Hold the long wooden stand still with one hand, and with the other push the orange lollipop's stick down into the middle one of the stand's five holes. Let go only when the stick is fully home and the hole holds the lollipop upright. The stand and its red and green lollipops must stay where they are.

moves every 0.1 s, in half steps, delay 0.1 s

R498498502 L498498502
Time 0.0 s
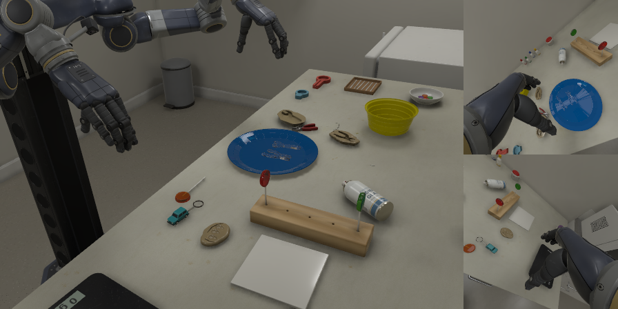C530 R437584417500600500585500447096t515488623i521606624m504606625r487607622l472604602e353572401 L514580518499600500415499553096t515512623i521394624m504394625r487393622l472396602e479572596

Lm500502500
Li498500500m500519499r500511501l500502501
Li496500500m500544485r500542494l502524507
Li495500500m501555462r502563467l506554496
Lm502540457r503550448l507560468
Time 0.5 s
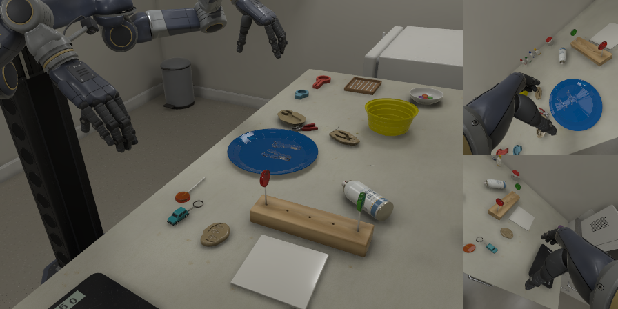C530 R437584417500600500585500447096t515488623i521606624m504606625r487607622l472604602e353572401 L514580518499600500415499553091t515512623i519394624m504417622r487411622l472403606e479572596

Li498500500m502517470l505538455
Ll501511465
Lm500501494l500500486
Lt500499500i500501500m500500495r500499495l500499494
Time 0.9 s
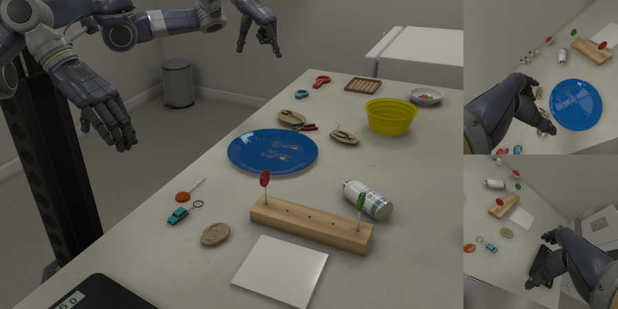C530 R437584417500600500585500447096t515488623i521606624m504606625r487607622l472604602e353572401 L514580518499600500415499553071t515512623i515395624m506457579r490461571l479462566e479572596

L491506493500498500500t500491501i500509501
L479518479500492500500t500486501i500512501
L463534462500486500500t500486499i500515495
R498500500 L449546446500482500500t500488493i500514489
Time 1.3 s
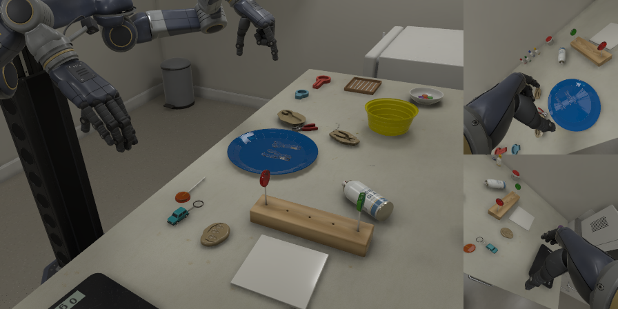C530 R437584417500600500585500447096t515488623i521606624m504606625r487607622l472604602e353572401 L512581515499600500414499550059t515504624i515404625m506457574r490460566l479461560e480572594

L443552437500480498500t500488486i500512485e517504450
L441552437500480500500t500491486i499504492e517498442
L440552439500480500500i500502495
L440554439500480500500t500498499i501503498e512488429
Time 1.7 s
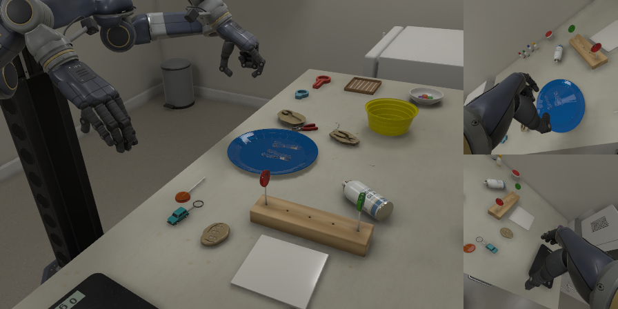C530 R437584417500600500585500447096t515488623i521606624m504606625r487607622l472604602e353572401 L501593502499600500407499537034t516487612i515420611m506457574r490460566l479461560e483573584

L441554437498480500500t500496501i501506497m500500498r500500498l500499498e508470430
L440552439498480500500t500500499i500500499m500499500r499500500l500499500e503468422
L440552439500478500500m500500501e499478409
L443554437500478500500m500500501r500500501e494478406
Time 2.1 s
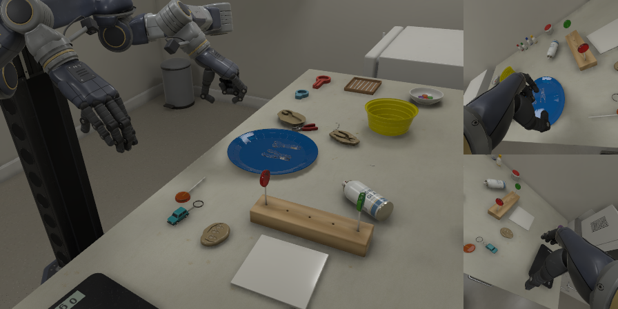C530 R437584417500600500585500447096t515488623i521606624m504606625r487607622l472604602e353572401 L488605488500600500403500523029t516484610i516424608m506456573r490460565l478461559e486568568

L443554437500480500500e486486403
L442552439498480500500e478488402
L442552439498478500500e470504399
L440552439500478500500e464506402
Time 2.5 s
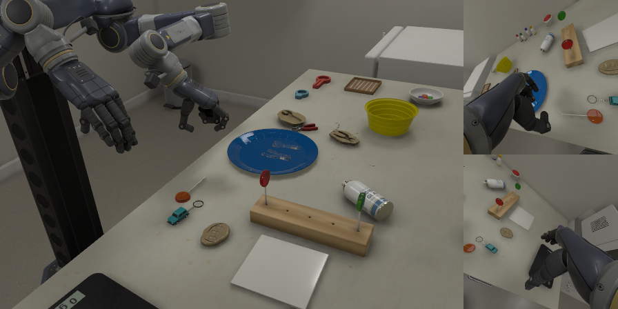C530 R437584417500600500585500447096t515488623i521606624m504606625r487607622l472604602e353572401 L475617474500600500400500506032t516486608i516421608m506456574r490460566l478460560e482565546

L444554443500480502500e457510407
L449552448498482500500e457520421
L463556462498484500500e464534440
L479556479500488500500e477538464
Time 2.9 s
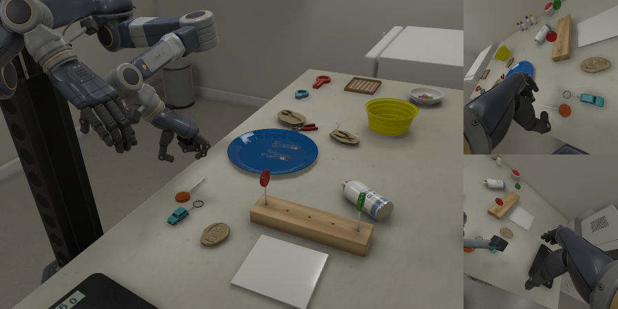C530 R437584417500600500585500447096t515488623i521606624m504606625r487607622l472604602e353572401 L463629460500600500400500490032t516486608i516421608m506456574r490460566l478460560e474567525

L491548493500490500500e487530480
L498538502498494500500
L500522502
hold
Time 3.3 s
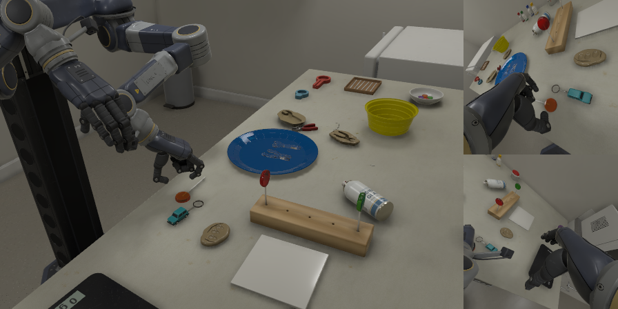C530 R437584417500600500585500447096t515488623i521606624m504606625r487607622l472604602e353572401 L461640457500600500402500483032t516486608i516421608m506456574r490460566l478460560e470574519

hold
L499498504
hold
L499500504
L499508504
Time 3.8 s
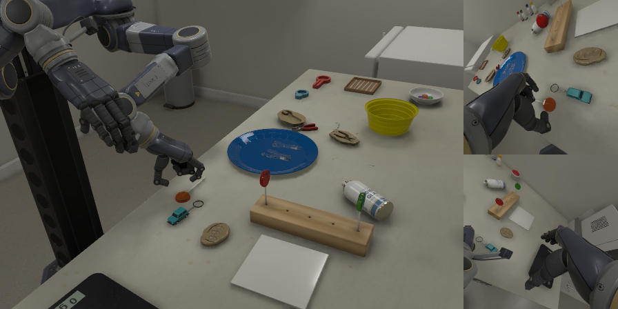C530 R437584417500600500585500447096t515488623i521606624m504606625r487607622l472604602e353572401 L461641457500600500402500483032t516486608i516421608m506456574r490460566l478460560e470575520

L499518504
L499530504
L497534504
L497532504
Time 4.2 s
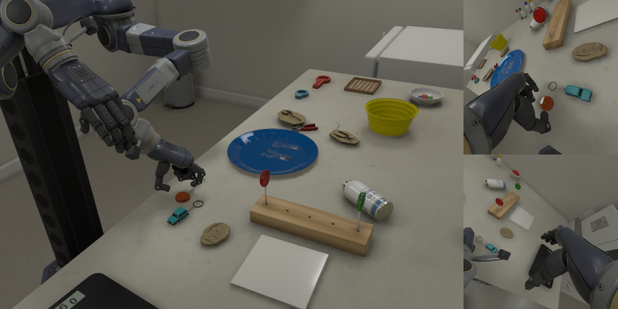C530 R437584417500600500585500447096t515488623i521606624m504606625r487607622l472604602e353572401 L461647458500600500402500483032t516486608i516421608m506456574r490460566l478460560e470577519

L499526504e498510500
L499520504e498508500
L500514502e497506495
L500510502
